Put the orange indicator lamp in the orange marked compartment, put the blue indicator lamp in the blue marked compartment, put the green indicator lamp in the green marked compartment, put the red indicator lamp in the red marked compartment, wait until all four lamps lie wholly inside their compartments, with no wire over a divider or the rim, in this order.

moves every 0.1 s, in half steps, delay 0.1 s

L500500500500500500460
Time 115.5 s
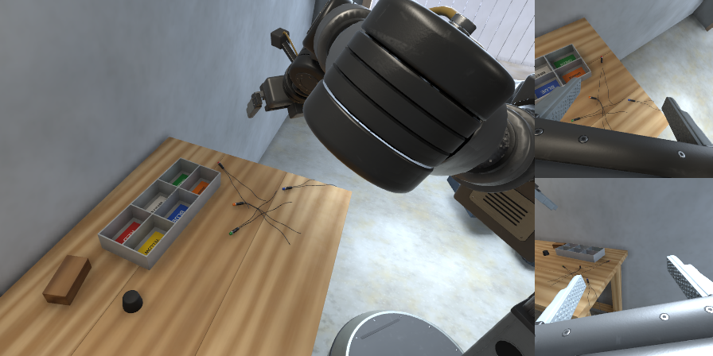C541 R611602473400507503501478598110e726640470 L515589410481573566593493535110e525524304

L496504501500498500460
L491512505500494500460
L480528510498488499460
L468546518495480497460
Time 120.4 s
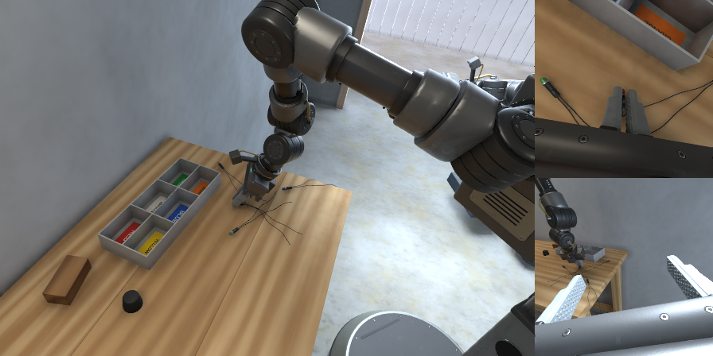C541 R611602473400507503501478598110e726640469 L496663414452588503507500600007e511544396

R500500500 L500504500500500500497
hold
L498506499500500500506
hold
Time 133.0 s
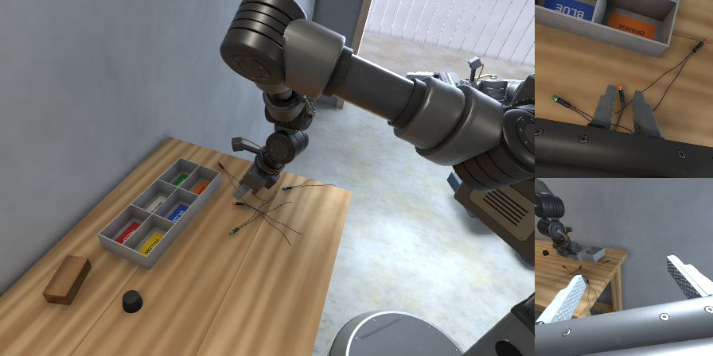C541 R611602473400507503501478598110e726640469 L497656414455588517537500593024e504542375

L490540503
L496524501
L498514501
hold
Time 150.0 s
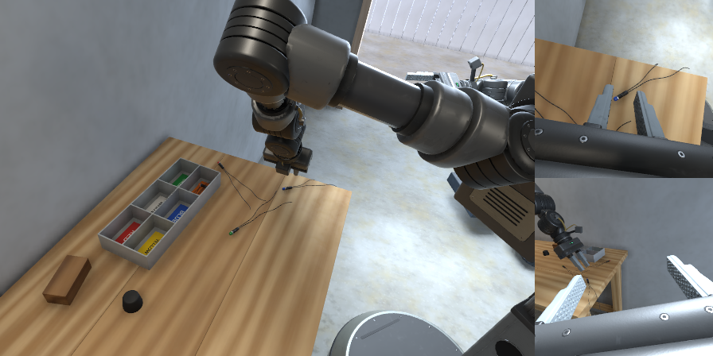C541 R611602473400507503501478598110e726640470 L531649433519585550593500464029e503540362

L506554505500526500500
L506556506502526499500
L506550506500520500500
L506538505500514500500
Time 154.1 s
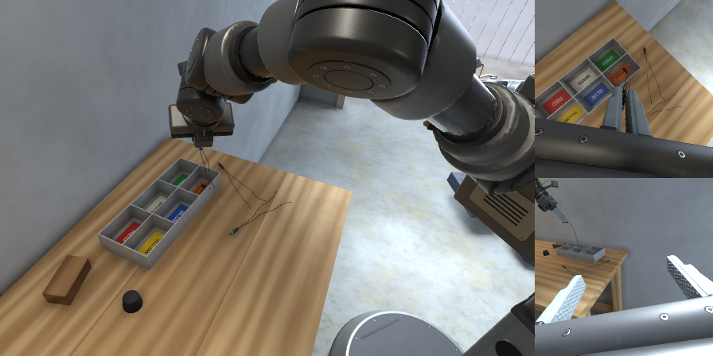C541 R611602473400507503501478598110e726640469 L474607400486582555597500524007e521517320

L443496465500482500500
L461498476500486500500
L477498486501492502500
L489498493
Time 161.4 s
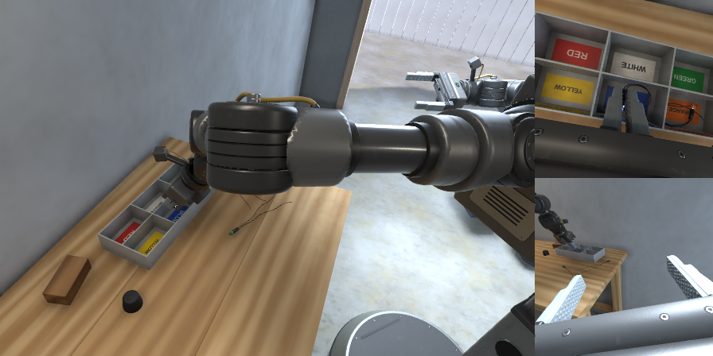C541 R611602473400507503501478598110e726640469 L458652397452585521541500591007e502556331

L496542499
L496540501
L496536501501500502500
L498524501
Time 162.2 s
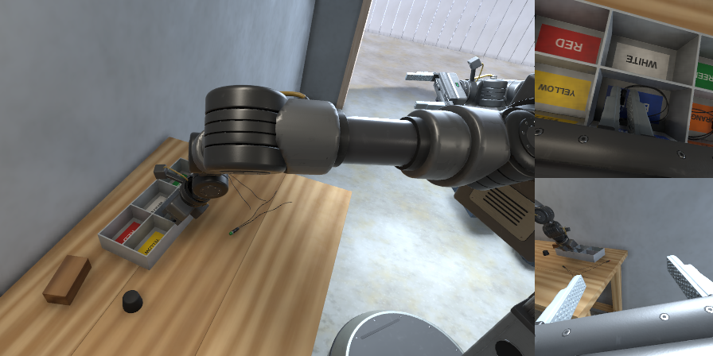C541 R611602473400507503501478598110e726640469 L457663397452585521540500591016e500558339

hold
hold
R500496500 L500496500
R500486500e500486500 L500486500e500488500
R500470500e500470500 L500470500e500470500
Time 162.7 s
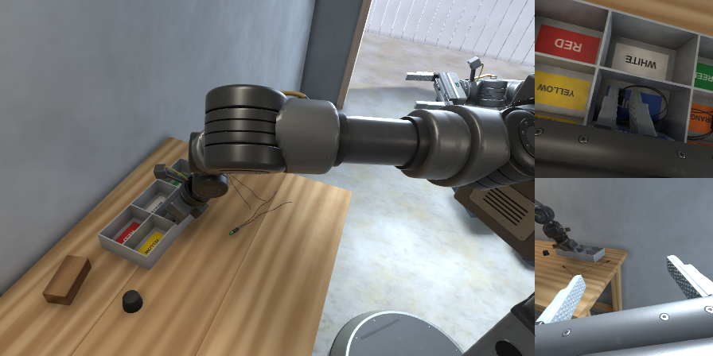C541 R611602473400507503501478598110e726640470 L457663397452585521541500591016e500558339

R502454499e501456502 L500454500e499456498
R502444499e499446509 L501442498e502452493
R502444499e499446509 L501444498e502452493
R500450500e499452502 L500450500e499454498
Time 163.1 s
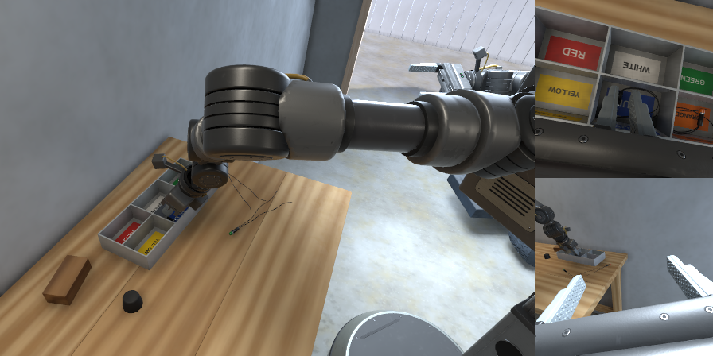C541 R611594473400507503501478598110e726632471 L457654397452585521541500591016e500550338

R500454500e500454500 L500456500e501454502
R500454500e500454500 L500454500e500454500
R500454500e500454500 L500454500e500454500
R502454499e499456498 L502456499e501456502
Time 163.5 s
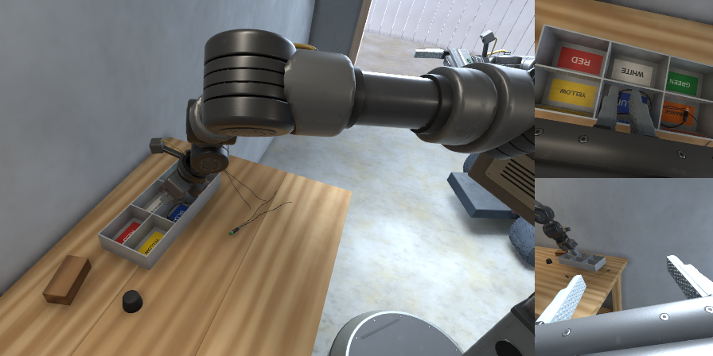C541 R611584473400507503501478598110e726622471 L457645397452585521541500591016e500541338

R500456500e499458498 L502456499e499456502
R500462500e501462491 L500462500e498456507
R500478500e505474488 L500478500e499468509
hold
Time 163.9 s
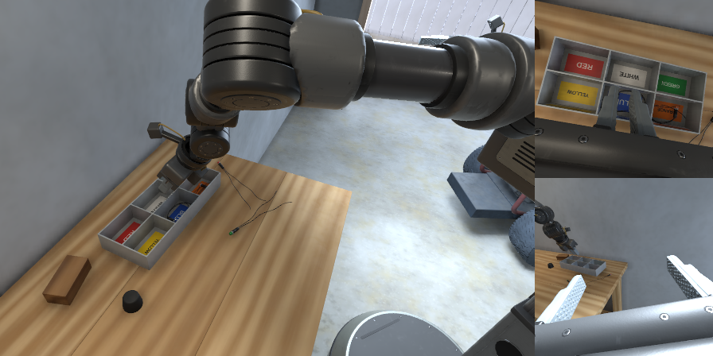C541 R611576473400507503501478598110e726614471 L457636397452585521541500591016e500532338

hold
hold
hold
L500498500
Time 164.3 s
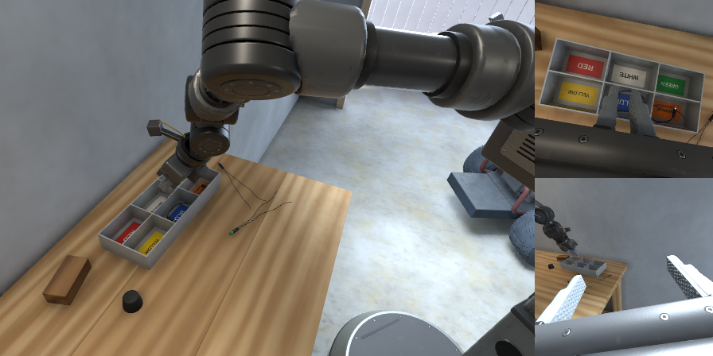C541 R611575473400507503501478598110e726612469 L457635397452585521541500591016e500531339

L499498498500500500522
L501500489500496500500
L506504477499490498500
L509512455501482496500
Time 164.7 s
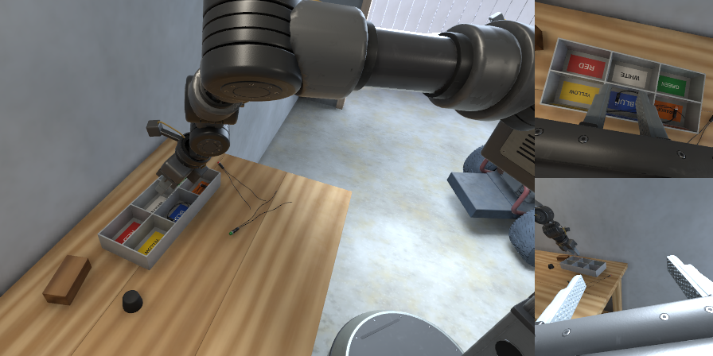C541 R611575473400507503501478598110e726612469 L457635396451585521539500592038e500531338

L511518434502474493500
L515522414501466491500
L519524404501462489500e529580403
L530528407500460487500
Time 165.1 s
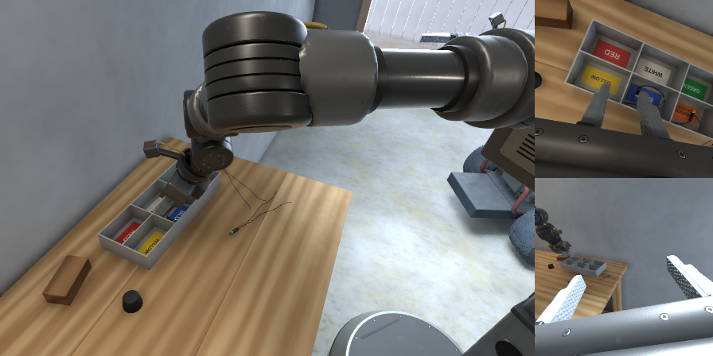C541 R611575473400507503501478598110e726612470 L460639382453587512521498598038e502535329

L541528416502460485500
L557526426501460483500
L569522439501460483500
L581518456499464482500e509510487
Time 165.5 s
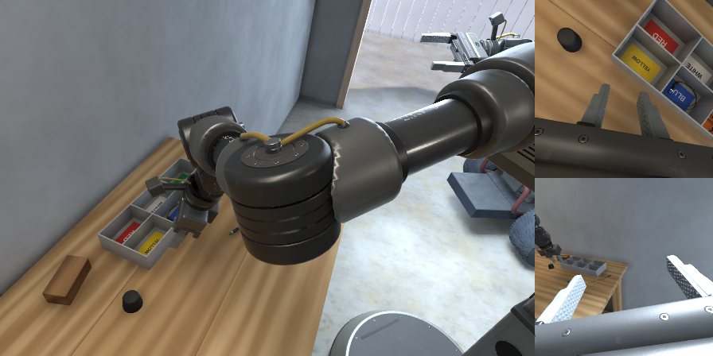C541 R611575473400507503501478598110e726612469 L469645366461592502494495600038e510555311

L591514470498466480500e498492499
L601510488500468479500e486474515
L604508504500472479500e478470532
L584504514497482484500e471464542
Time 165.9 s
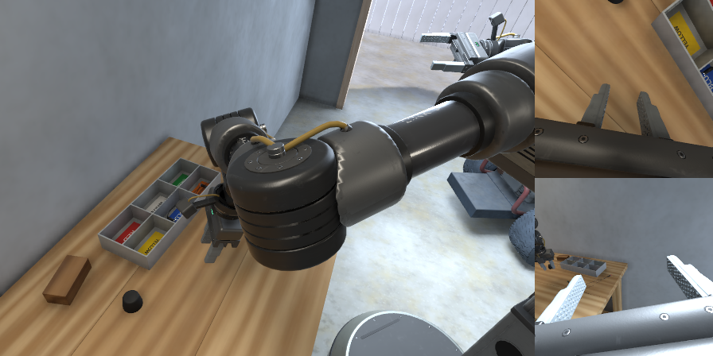C541 R611575473400507503501478598110e726612470 L487647361473596495471497596038e511556310

L561500515496488489500e477476541
L546498513497492490500e489502526
L543500516498492492500e499536517
L543500516498494492500e504552513
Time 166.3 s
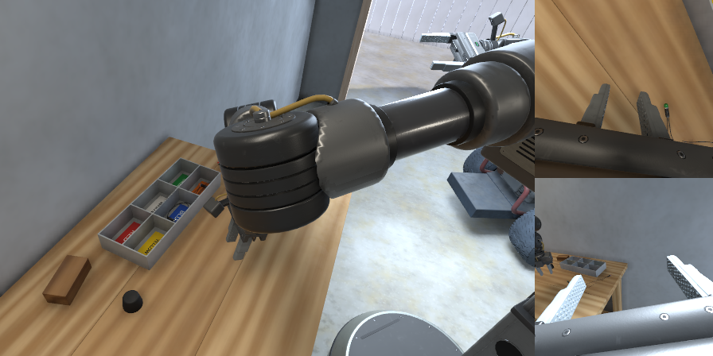C541 R611575473400507503501478598110e726612470 L499648364481598491463501593038e507552316

L537502520e500540521
R500500500 L530500522497498497500e490516530
L525500526e484500538
L525498526498498499500e483494541
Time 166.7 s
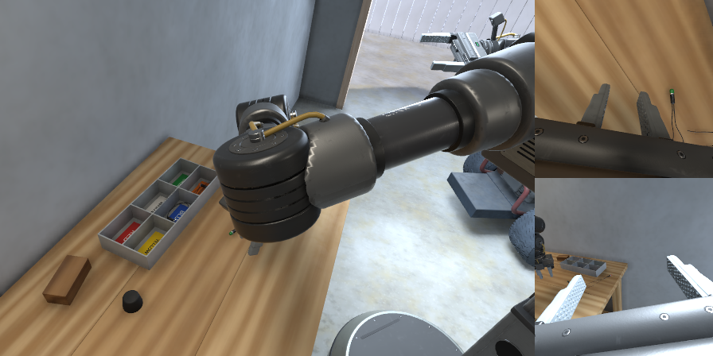C541 R611575473400507503502478598110e726612469 L506648368484598489461504592038e507560320

L524500524498498499500e482488545
L525500522498498499500e483486547
L522500523496498501500e484492551
L512500526495500506500e482486558
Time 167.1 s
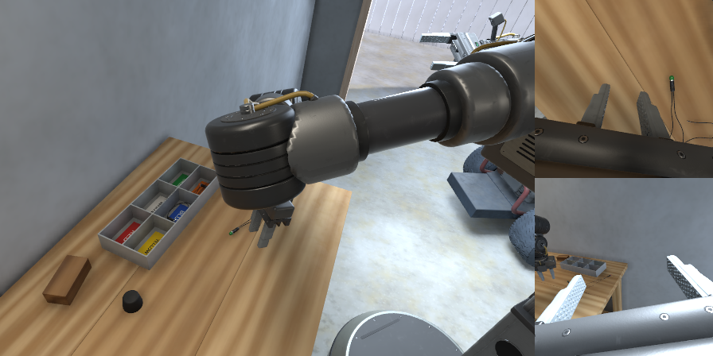C541 R611575473400507503501478598110e726612469 L511648373485598487459505591038e504558329

L504500528496502507500e484484565
L500498527496502507500e486480563
L502498527494502508500e488488564
L500498527495502510500e492490569
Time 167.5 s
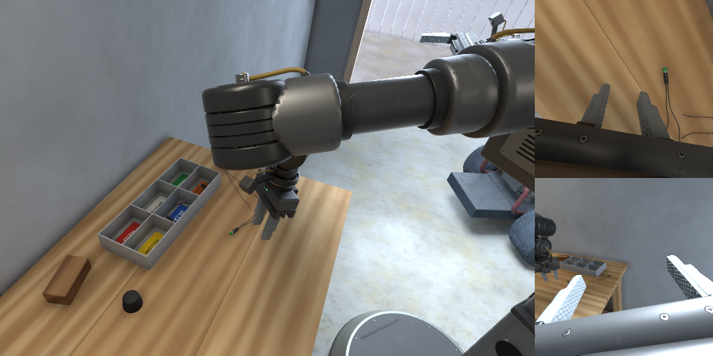C541 R611575473400507503501478598110e726612470 L512648378480597485460506591038e501555341

L479498534493502519500e492486584
L453496544492504530500e495476608
L434494543492506536500e502476608
L431494536494504535500e504480589
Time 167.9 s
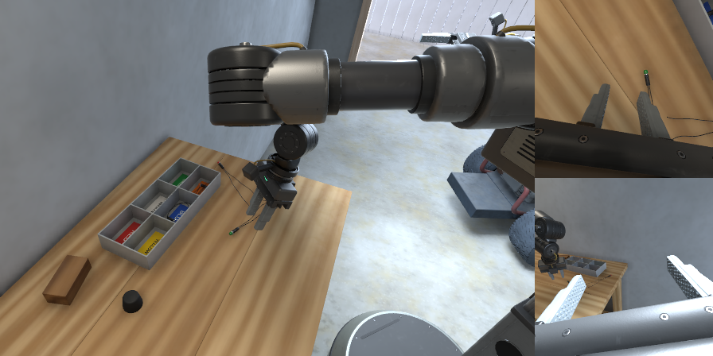C541 R611575473400507503502478598110e726612470 L506648386466592481461504592038e499552357

L446496521496502526500e509492562
L464498511497502518500e505498538
L482500503499502511500e501500518
hold
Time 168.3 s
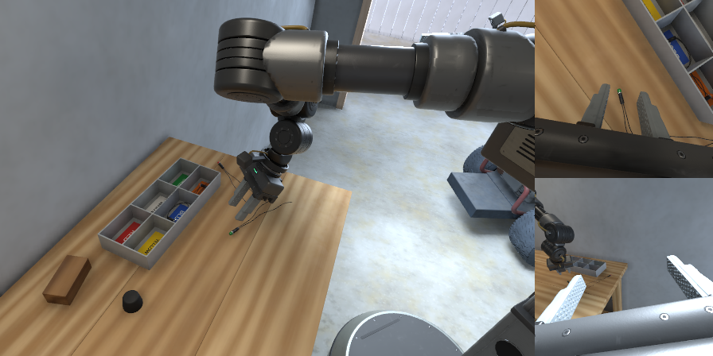C541 R611575473400507503501478598110e726612469 L496647390451585479462500593038e500549370

hold
hold
hold
L500510500499500498487
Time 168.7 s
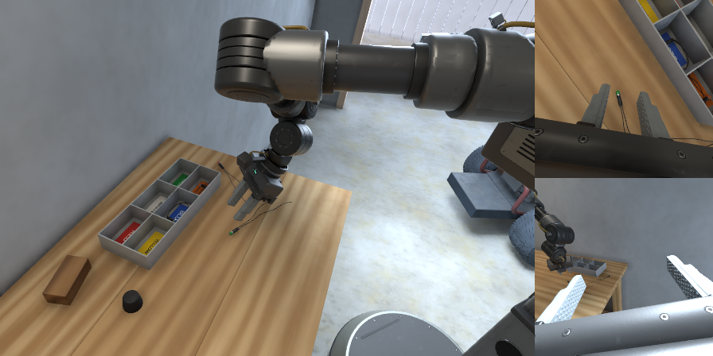C541 R611575473400507503501478598110e726612469 L496647390449584480462500593038e500550371

L500524500e504506511
L500546500
L500562500
L497566497
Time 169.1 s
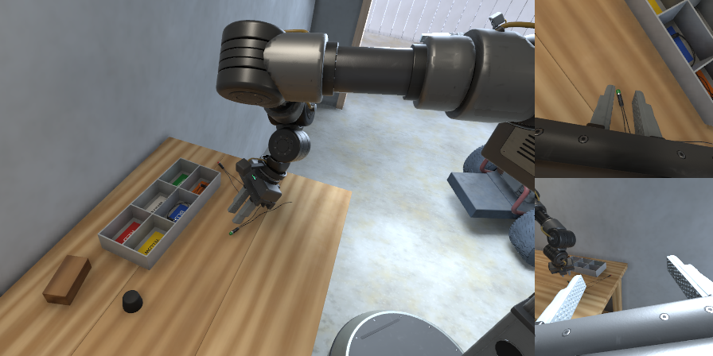C541 R611575473400507503501478598110e726612469 L496653390450584479462500593025e501551373

L495558497500502500500
L498540499
L499522498
L500508500
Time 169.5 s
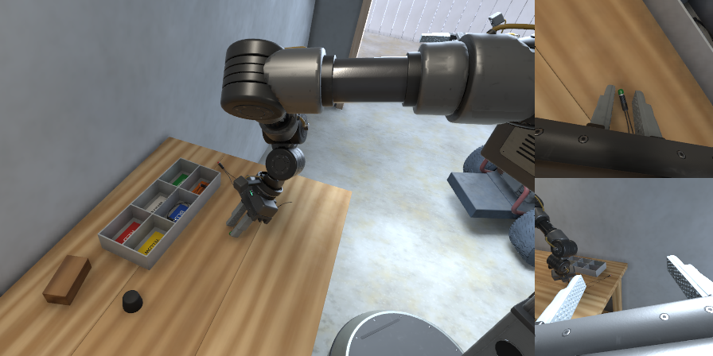C541 R611575473400507503501478598110e726612470 L495664390450584479463501593025e502558375

L500502500
hold
L500500500500500500482
hold
hold
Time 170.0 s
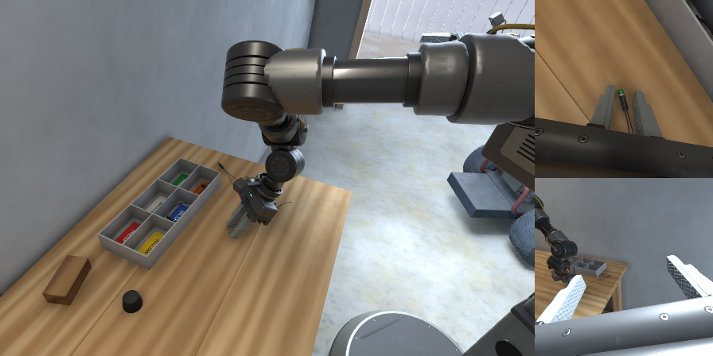C541 R611575473400507503501478598110e726612469 L495664390450584480463500593025e503559375

L500498500
hold
hold
L500500500500500500497
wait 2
L500494500500502500500
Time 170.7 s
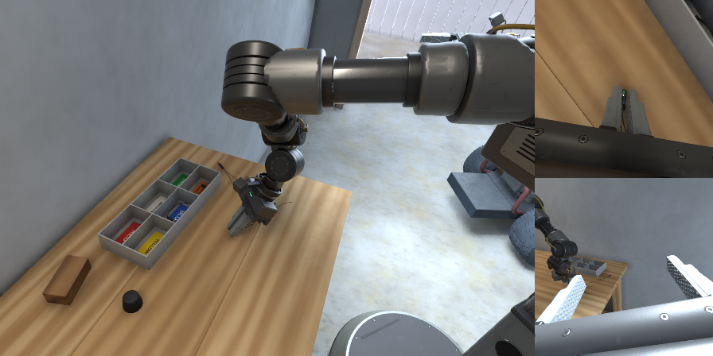C541 R611575473400507503501478598110e726612469 L495664390450584480463501593008e503559375

L499486502500506500500
L495472506500512500500
L492458509500518500500
L488440514502526501500e488456466
